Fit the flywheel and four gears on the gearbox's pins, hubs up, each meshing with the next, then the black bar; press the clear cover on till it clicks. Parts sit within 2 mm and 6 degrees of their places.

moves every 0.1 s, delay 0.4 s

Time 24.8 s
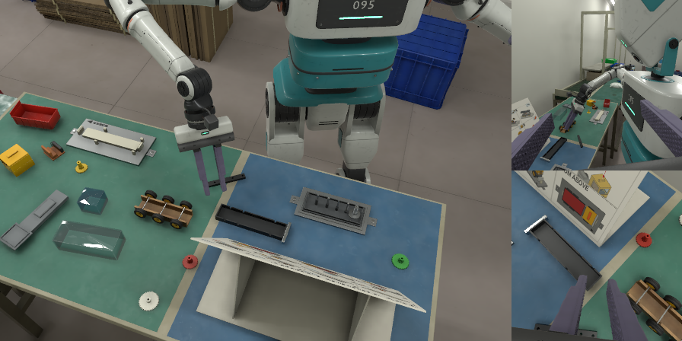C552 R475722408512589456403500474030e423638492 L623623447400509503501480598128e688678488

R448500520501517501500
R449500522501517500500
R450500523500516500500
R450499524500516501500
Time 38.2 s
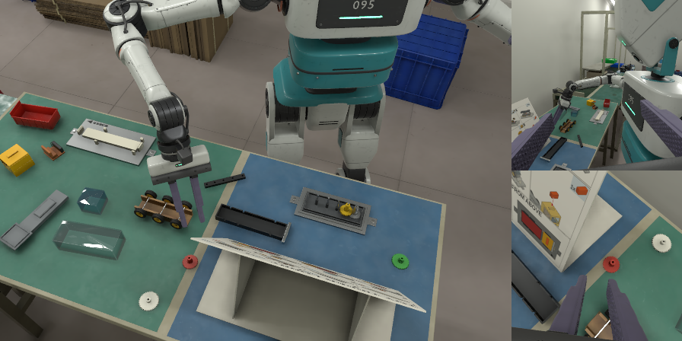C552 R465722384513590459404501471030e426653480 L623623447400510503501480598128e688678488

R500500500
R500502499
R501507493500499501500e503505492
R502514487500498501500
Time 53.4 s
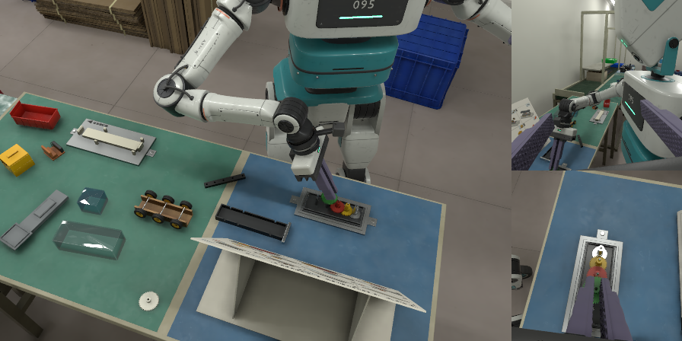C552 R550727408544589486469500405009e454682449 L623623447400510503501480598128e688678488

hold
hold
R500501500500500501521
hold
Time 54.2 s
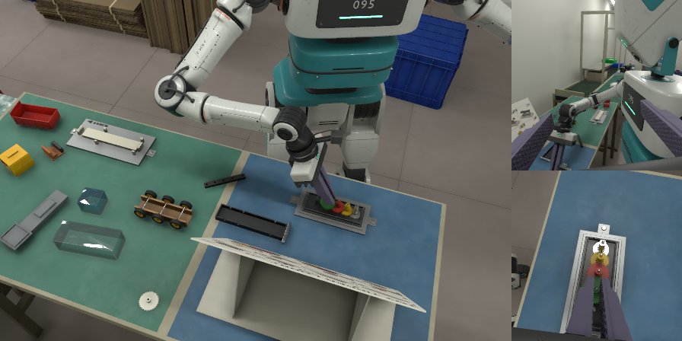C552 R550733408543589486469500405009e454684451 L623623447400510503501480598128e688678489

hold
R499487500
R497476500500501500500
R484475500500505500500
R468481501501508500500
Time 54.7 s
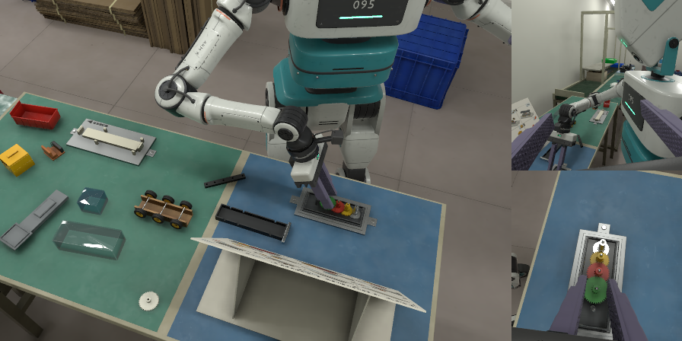C552 R550733408543589486469500405030e454684451 L623623447400510503501480598128e688678489

R455489500500511500500
R449496499500513500500
R447499497500513500500
R447500494500513500500
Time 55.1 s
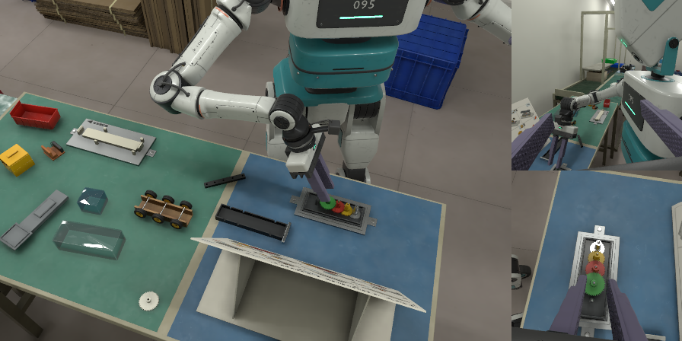C552 R545724408542589484464500407030e452681451 L623623447400509503501480598128e688678489

R447501492500513500500
R447501489500513500500
R448500486500513500500
R449500483500514500500
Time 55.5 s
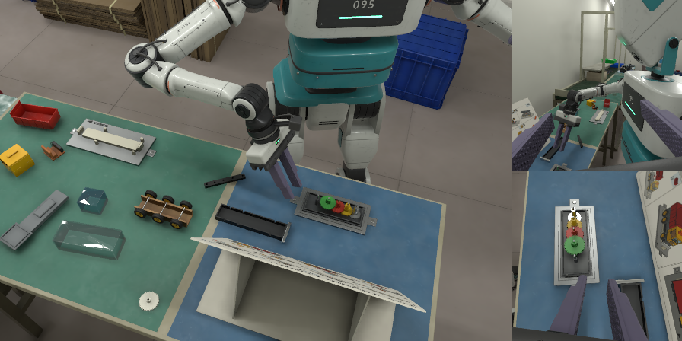C552 R523722407538589476447500415030e437672464 L623623447400509503501480598128e688678489

R449500481500514500500
R450500478500513500500
R451500476500513501500
R453500473500514501500
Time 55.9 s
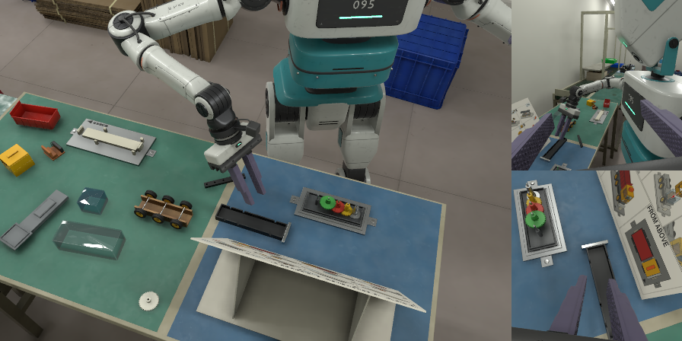C552 R500722402533589469431500427030e427659477 L623623447400509503501480598128e688678489

R455500470500514500500
R456500468500513500500
R458499466500513501500
R460499465500514501500
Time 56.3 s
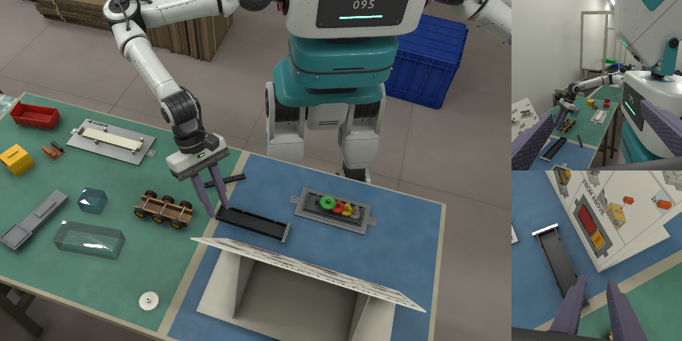C552 R478722392526589463418500443030e425652482 L623623447400509503501480598128e688678489

R462499464499514501500
R465500464499513501500
R471500467500511501500
R477500471500509501500
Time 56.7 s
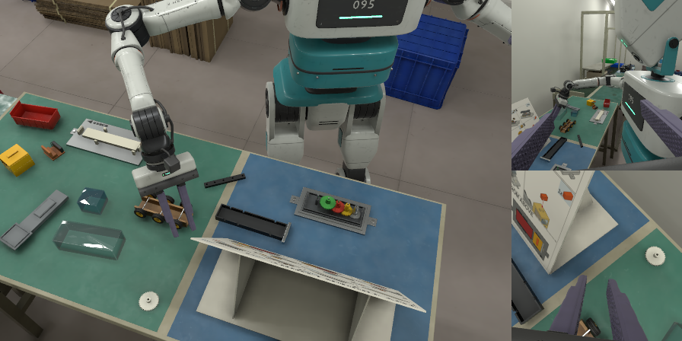C552 R459722377518589459408501461030e426656479 L623623447400510503501480598128e688678489

R482499477499507501500
R488500484499506501500
R494500491
R498500497
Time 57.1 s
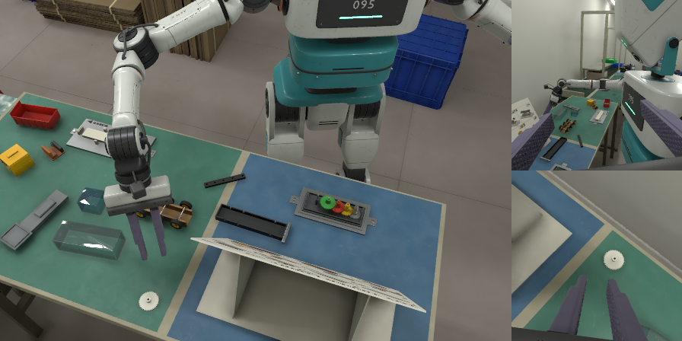C552 R445722363511589456403501478030e431663468 L623623447400510503501480598128e688678489

hold
R500500500500500500500
R500500500
hold
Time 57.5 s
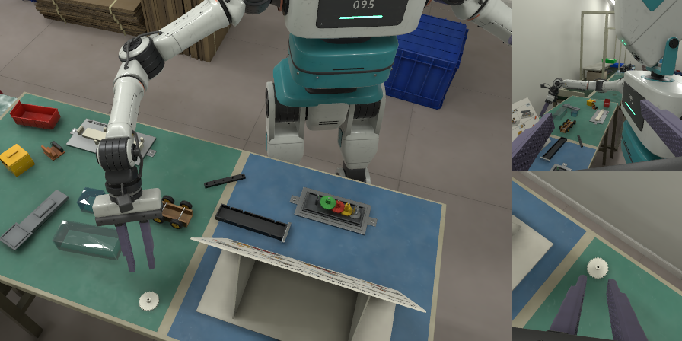C552 R441722357507589455401500484030e435665462 L623623447400510503501480598128e688678489

R500501499
R501507493
R502515486500499500500
R503523482500498500500
R503527481500497500500
R502527483
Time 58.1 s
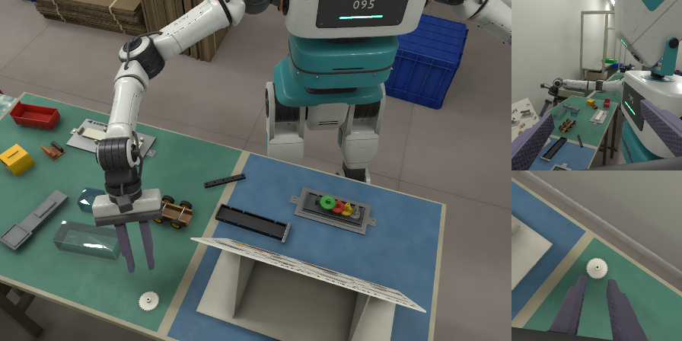C552 R440722356507589455401500484030e435665462 L623623447400510503501480598128e688678488

R502524487
R502518490499500501500
R501514493
R500508496
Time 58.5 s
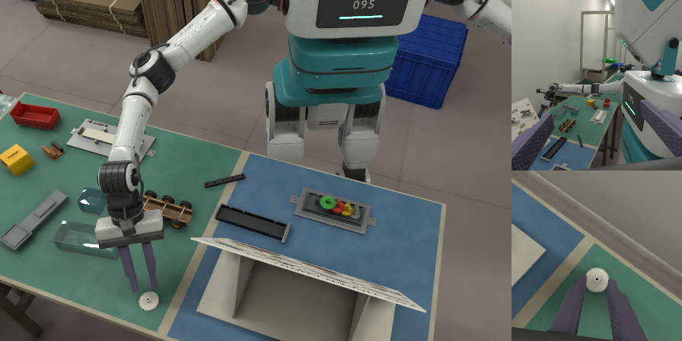C552 R442733349509589456402501481030e442669454 L623623447400510503501480598128e688678488

hold
hold
hold
R500500500500500500470
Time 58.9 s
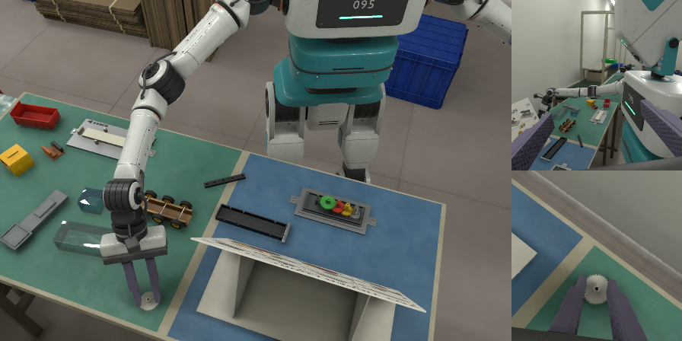C552 R442740345509589455402500481030e448672449 L623623447400510503501480598128e688678488

hold
hold
hold
hold
hold
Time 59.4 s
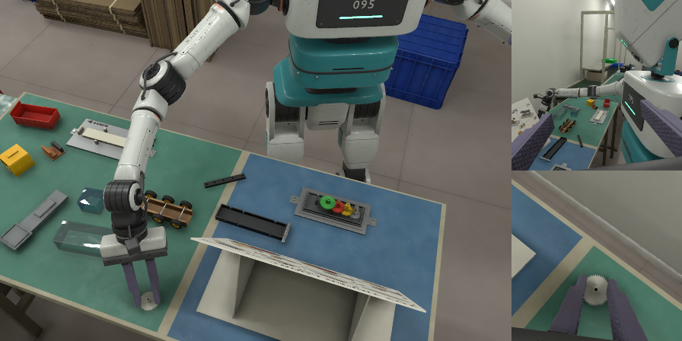C552 R442740344509589455402500481026e448672449 L623623447400510503501480598128e688678488

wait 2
R500487500
R501473501
R503463507500499500500
R506461515500496500500
R513469528500492499500
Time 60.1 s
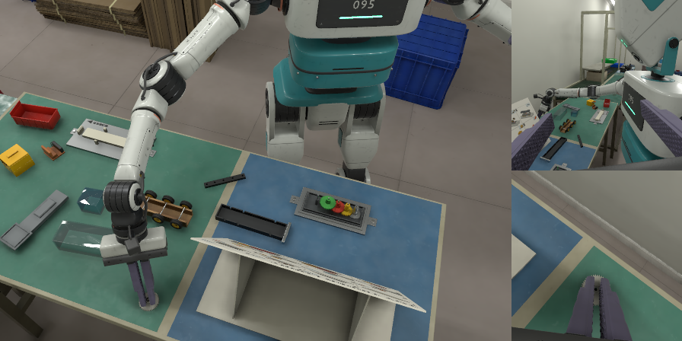C552 R442740344509589455402500481009e448672449 L623623447400510503501480598128e688678489

R521481540500488499500
R527491546501486499500
R530498548501485499500
R533501546501485499500
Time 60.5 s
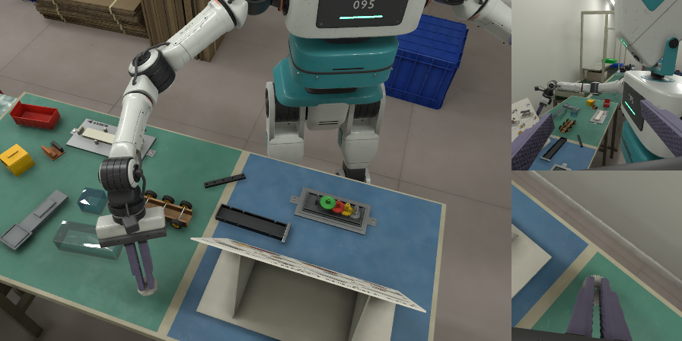C552 R444724349510589455403499477009e442668453 L623623447400509503501480598128e688678489

R535501544501486499500
R538501542501486499500
R540501541501485499500
R542501538500485500500
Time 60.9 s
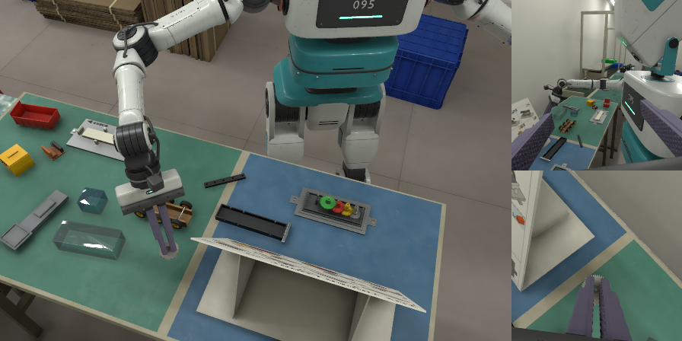C552 R456721369519589458409499458009e431663469 L623623447400509503501480598128e688678488

R544500535500485500500
R546500532501486499500
R548501529501486499500
R550502526500486499500
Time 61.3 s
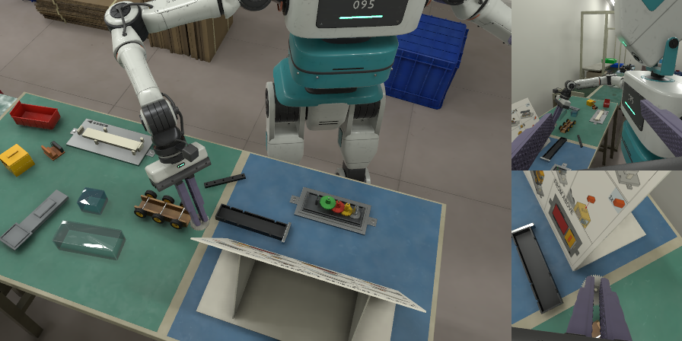C552 R473721387527589463420499440009e426654480 L623623447400509503501480598128e688678488

R551503523500486500500
R552503521500486500500e510524480
R552504518501486499500e514526475
R549504514501486499500
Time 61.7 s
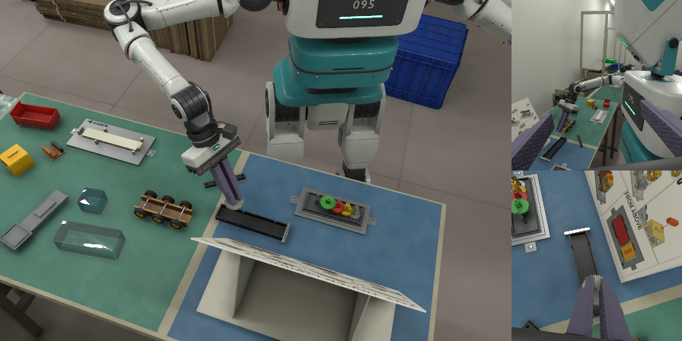C552 R493721401534589470435500424009e425653482 L623623447400510503501480598128e688678488

R546504511500487500500
R540502508500490500500
R532501505500492499500
R523501503500494499500
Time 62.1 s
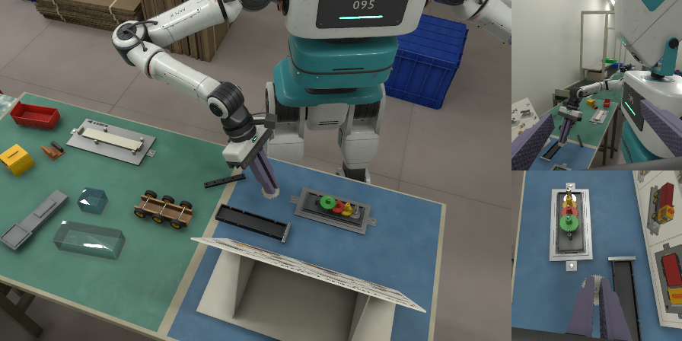C552 R516722410540589478452500412009e429663474 L623623447401510503501480598128e688678488

R515500502500496500500
R508500501
R502500500
hold
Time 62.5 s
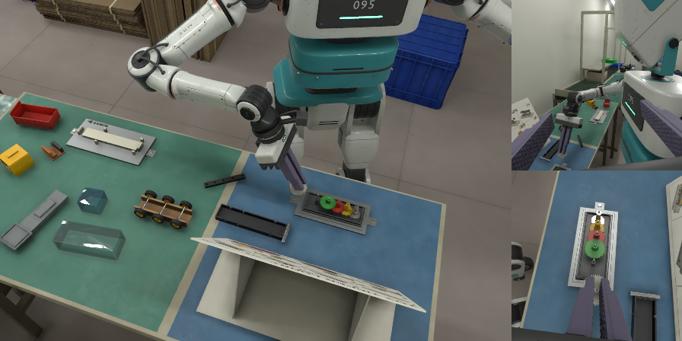C552 R532723413543589485466500406009e438674463 L623623447401510503501480598128e688678488

hold
R509500497
R517501494
R518502493
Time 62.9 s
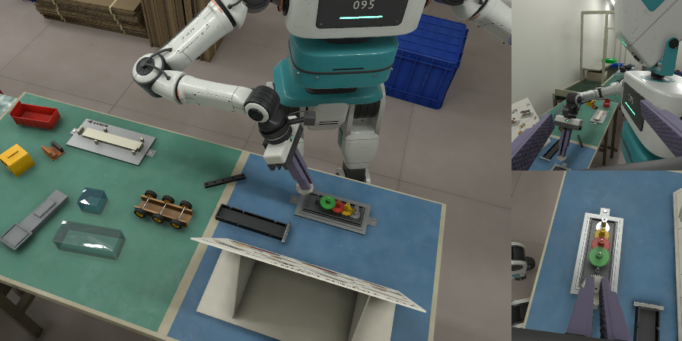C552 R535723413543589486468500405009e441676460 L623623447400510503501480598128e688678488

R515503494
R511504497
R506505498
R502505499
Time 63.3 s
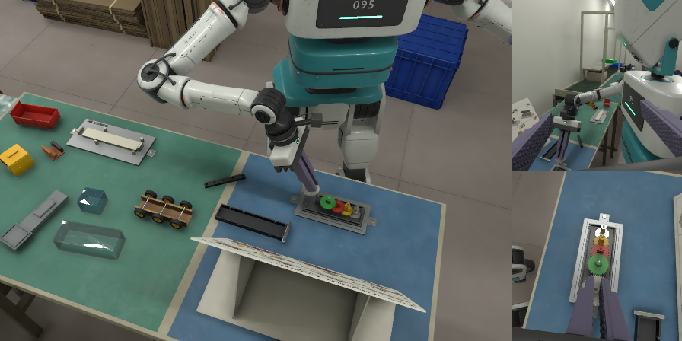C552 R539724412543589486468500405009e444678457 L623623447400510503501480598128e688678488

R501505500
R500506500
R500506500
R499508500
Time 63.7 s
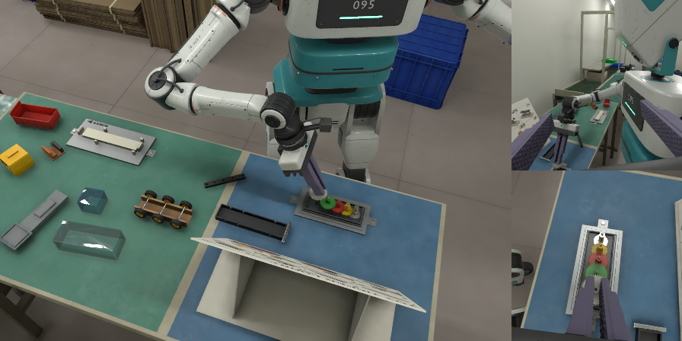C552 R543726410543589486468500405009e449681454 L623623447400510503501480598128e688678488

R499509500
R500509500
R500508500
R500505500
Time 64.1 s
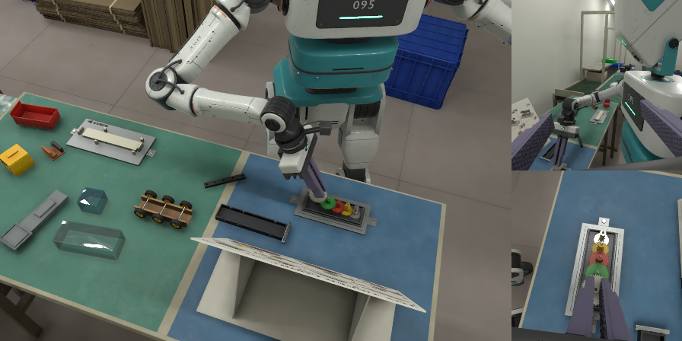C552 R543728410543589486468500405009e449681455 L623623447400510503501480598128e688678488

hold
hold
R500500500500500500521
hold
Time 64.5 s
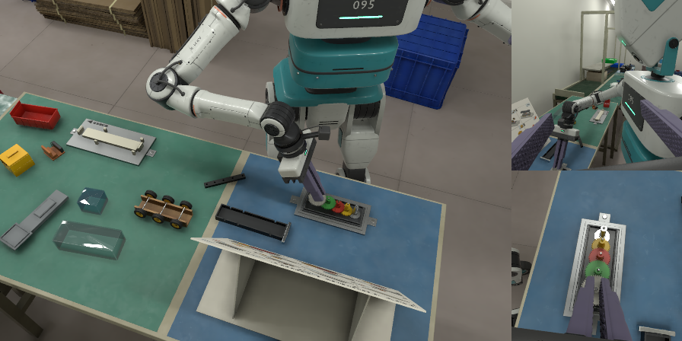C552 R543732410543589486468500405009e449683456 L623623447400510503501480598128e688678488

hold
hold
hold
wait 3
Re498494497
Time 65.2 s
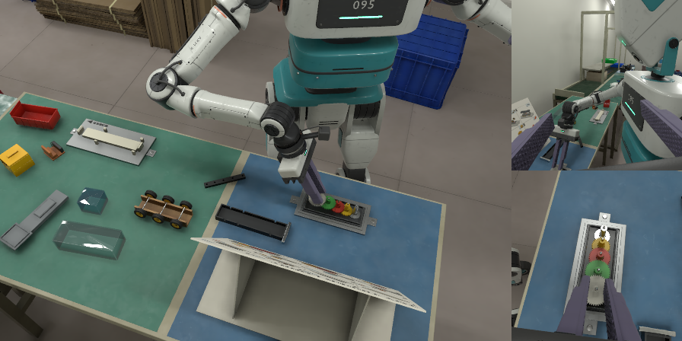C552 R543732410543589486468500405030e449683456 L623623447400510503501480598128e688678488

Re494483493
Re492476490
Re493475489
Re494475490
Re496475490
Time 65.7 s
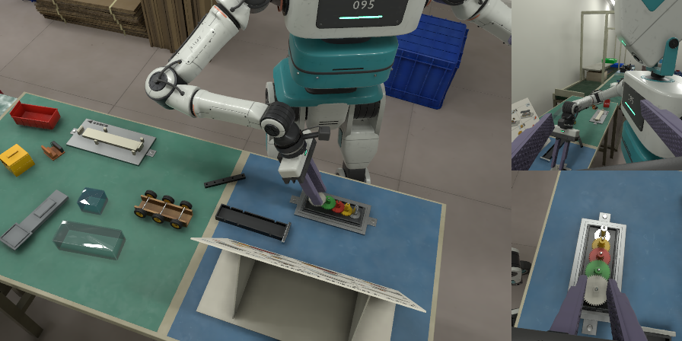C552 R543732410543589485468500405030e448682455 L623623447400510503501480598128e688678488

Re497476491
Re498476491
Re500477491
Re501477491
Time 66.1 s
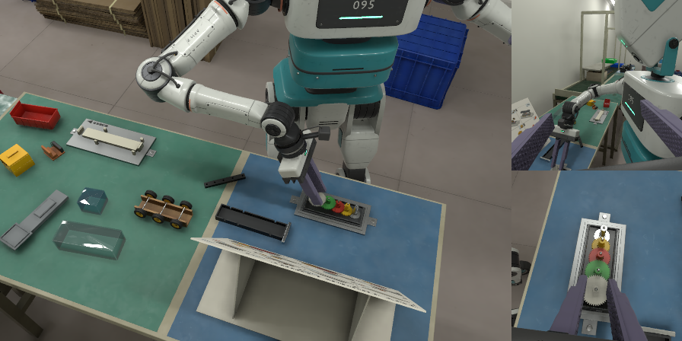C552 R543732410543589485468500405030e445671451 L623623447400509503501480598128e688678488

Re502476491
Re502480493
hold
hold
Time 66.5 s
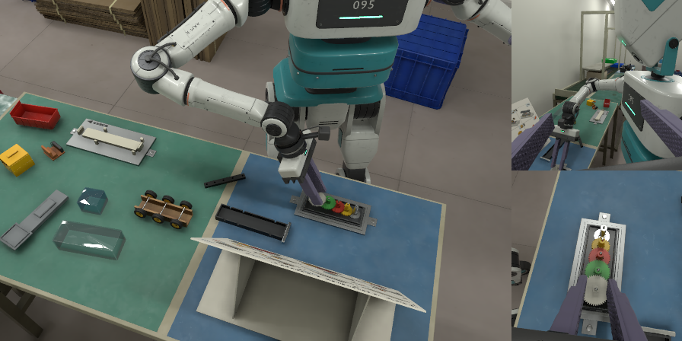C552 R543732410543589485468500405030e445661447 L623623447400510503501480598128e688678488

hold
R500487500500500500504
R499476499500502500500
R493478496500507501500
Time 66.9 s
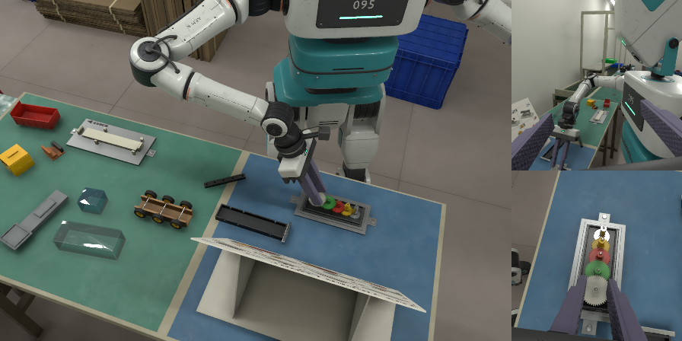C552 R543732410543589485468500405030e445653444 L623623447400510503501480598128e688678488

R488487493501513502500e498491502
R485493491501517503500e497492502
R483497491502518503500
R483498492502519502500
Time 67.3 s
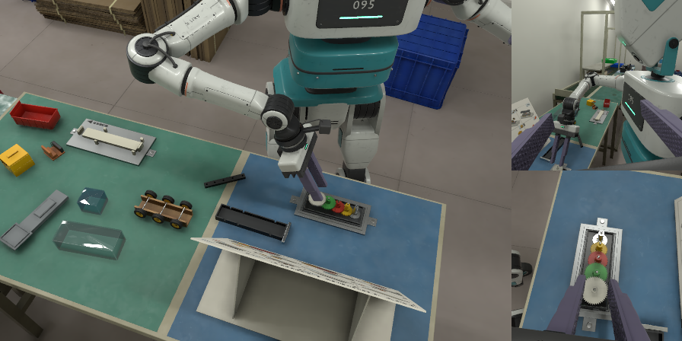C552 R543725410543589484465500406034e444651445 L623623447400510503501480598128e688678488

R483499492502519502500
R482500492502518503500
R481500493502518503500
R481500494502518502500
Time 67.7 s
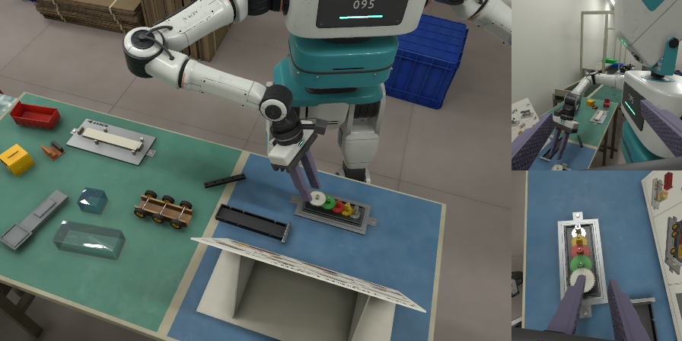C552 R536723406535591477443500418034e443648446 L623623447400509503501480598128e688678489

R481500496502518502500
R481500496502519502500
R481501497503519502500
R481501498503518501500e499495501
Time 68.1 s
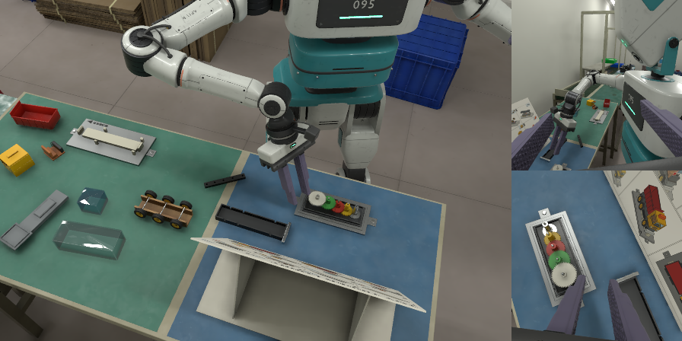C552 R528723403524593471422500437034e442648447 L623623447400509503501480598128e688678489

R481500499503518501500e498497502
R481500501503518501500e499499502
R481501502503518501500
R480501503503518501500
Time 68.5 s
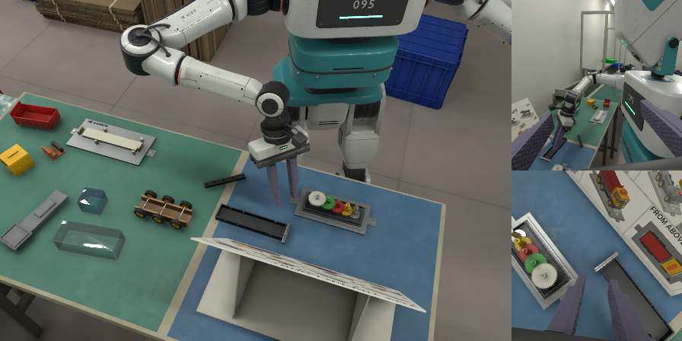C552 R520723401513594470408500461034e441648448 L623623447400510503501480598128e688678489

R480500504503519501500
R481500506503519500500
R482501507503518500500
R483501509503518500500
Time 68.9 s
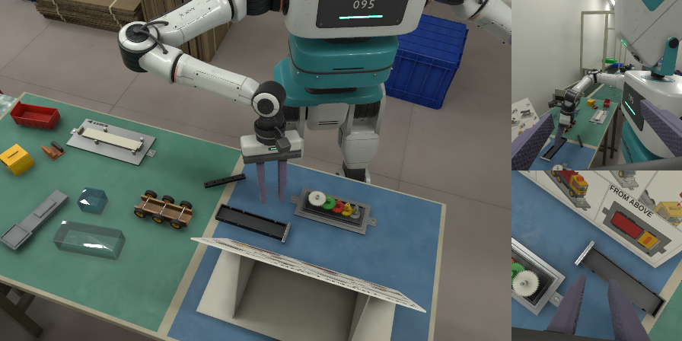C552 R511723402504596471401500488034e440647449 L623623447400510503501480598128e688678489

R484500510503518500500
R484500511503518499500
R484500512503518499500
R485500513503518499500
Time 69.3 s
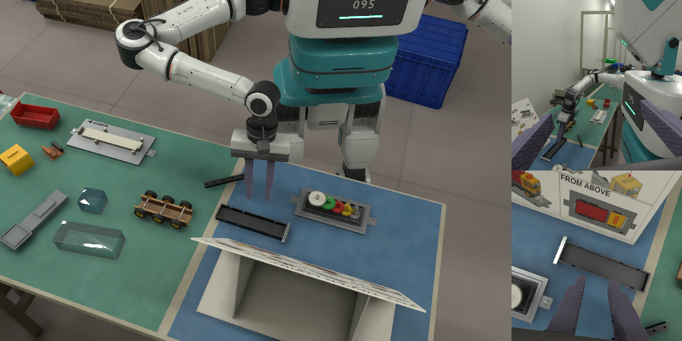C552 R503723404496597476401500516034e438647452 L623623447400510503501480598128e688678489

R487500514503518499500
R487501515503519499500
R487501515502519499500
R489500515502518498500
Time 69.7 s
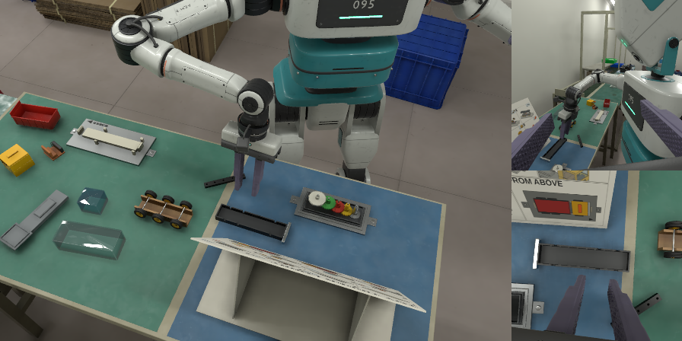C552 R496723409492598482410500543034e436647455 L623623447400510503501480598128e688678489

R489500516502518498500e492494513
R489501517502518498500e493495514
R491500517502518498500
R492500517502518498500
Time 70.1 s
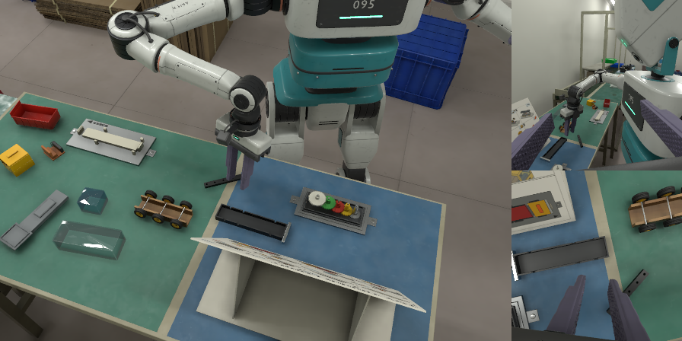C552 R490723416489599488425500567034e433647460 L623623447400509503501480598128e688678489

R492501517502517497500
R493501515502515497500
R494500513501513498500
R496500510501510499500
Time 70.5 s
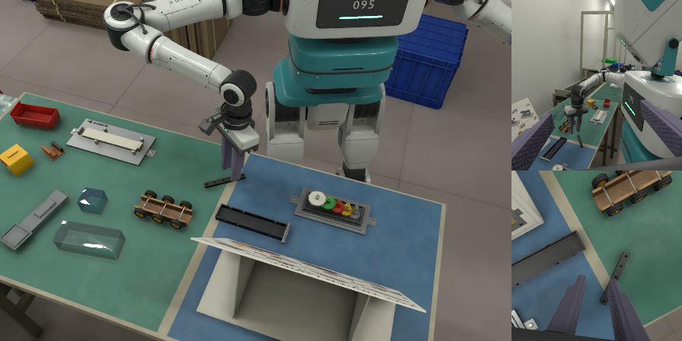C552 R486723423490599494447500585034e430646466 L623623447400510503501480598128e688678488

R498500507501507499500
R499500503
R500500501500501500500
R500500500
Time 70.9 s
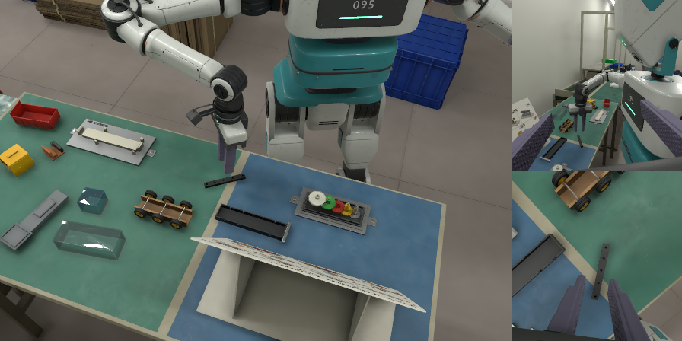C552 R483723430493600497466500594034e427646473 L623623447400510503501480598128e688678488

hold
R499502500
R499509499
R498518499
R497525499
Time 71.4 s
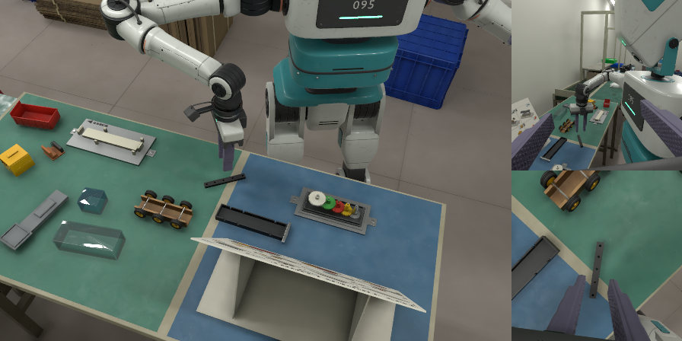C552 R483723431493600498471500596034e426645475 L623623447400509503501480598128e688678488

R497528499
R498527499
R499523499
R499518500
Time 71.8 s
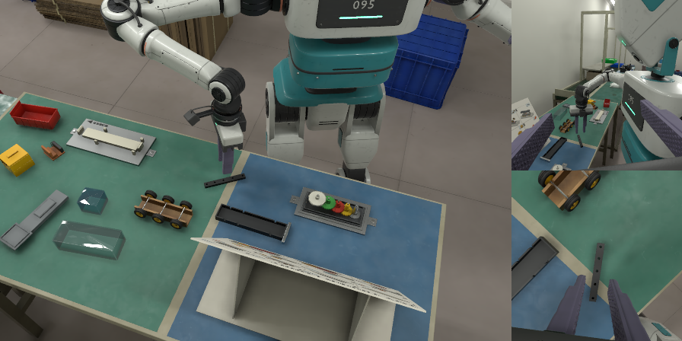C552 R482727431493600498471500596034e426646475 L623623447400510503501480598128e688678488

R499513500
R499507500
hold
R500500500500499500500
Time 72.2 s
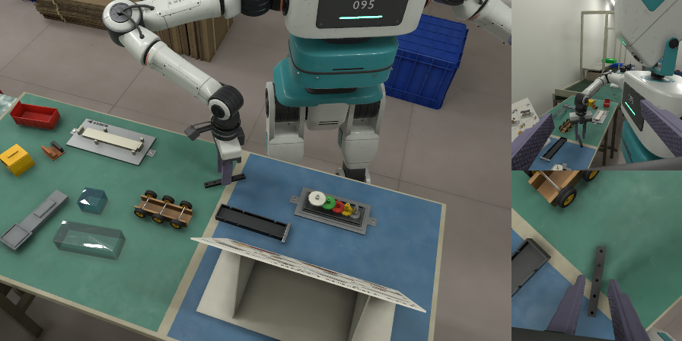C552 R481739430493600498471500596034e427649473 L623623447400510503501480598128e688678488

hold
hold
R500500500500500500466
hold
